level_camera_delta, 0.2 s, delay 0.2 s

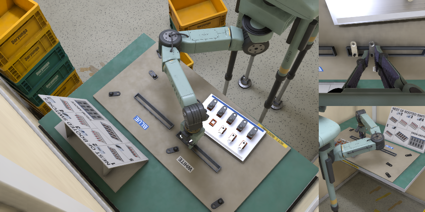R 24 1332 480, -5 100 -5, 70 0 -72, 14. Base. Camera 1376, -7 90 44, 100 8 0

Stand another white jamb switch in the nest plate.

R501478501500500500494 B500500500
